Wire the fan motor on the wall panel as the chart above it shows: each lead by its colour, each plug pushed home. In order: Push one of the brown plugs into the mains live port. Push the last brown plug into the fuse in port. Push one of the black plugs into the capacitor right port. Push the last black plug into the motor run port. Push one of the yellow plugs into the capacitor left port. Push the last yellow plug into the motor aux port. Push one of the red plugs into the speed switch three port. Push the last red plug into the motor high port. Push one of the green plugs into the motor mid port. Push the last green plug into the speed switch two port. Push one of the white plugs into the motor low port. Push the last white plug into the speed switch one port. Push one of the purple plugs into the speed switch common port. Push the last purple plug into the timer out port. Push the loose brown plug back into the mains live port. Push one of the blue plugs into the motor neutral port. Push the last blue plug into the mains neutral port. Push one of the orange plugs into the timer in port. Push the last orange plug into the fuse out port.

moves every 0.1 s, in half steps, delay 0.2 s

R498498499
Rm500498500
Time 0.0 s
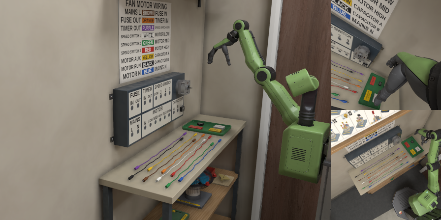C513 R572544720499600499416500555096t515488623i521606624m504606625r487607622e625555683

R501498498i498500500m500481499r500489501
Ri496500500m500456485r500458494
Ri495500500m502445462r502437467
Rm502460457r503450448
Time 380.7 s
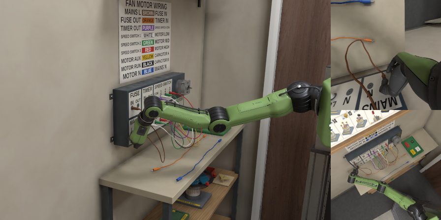C513 R469611601463534586482589458011t518529606i518565608m507544571r490540562e553589589

R531490449501504503500m500500501
R528484430493504515500
R529480413486504524500
R543480402478506536500
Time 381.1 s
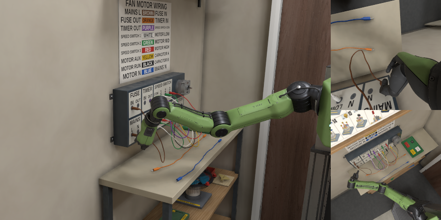C513 R477609592464533587482589458011t518528606i518565608m506543574r490540566e555594588

R559490409476508544500
R578514440479508546500
R592540476482510545500
R595558508485510540500
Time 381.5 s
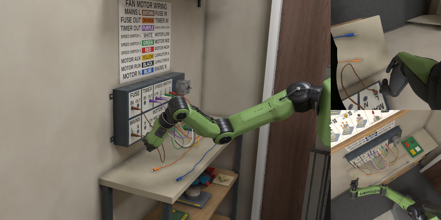C513 R489605573458535583455572447012t518528606i518565608m506544574r490540566e560605592

R592564530489510533500
R589566542491510527500
R588568548491508523500
R586566554492506516500
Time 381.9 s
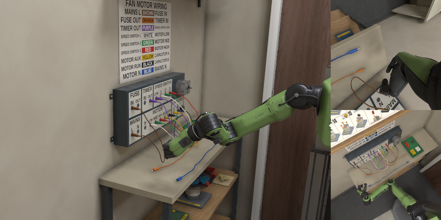C513 R507615576454531583436553444012t518528606i518565608m506544574r490540566e568609610

R584564558494506510500
R584562558494508506500
R585562560495510501500
R585562565495512497500
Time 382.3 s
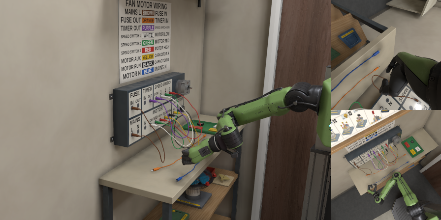C513 R528629590453530583427539444012t518528606i518565608m506544574r490540566e573594636

R583560568497516493500
R578558572498520492500
R571556576501522491500
R558550567502520492500
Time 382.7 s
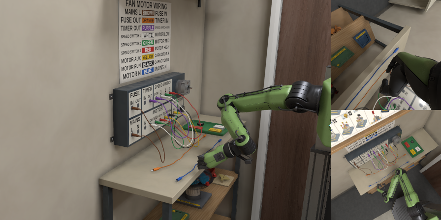C513 R545639604459533585423538448012t518528606i518565608m506544574r490540566e574585641

R542542554501516494500
R523528528500510496500
hold
R502504497
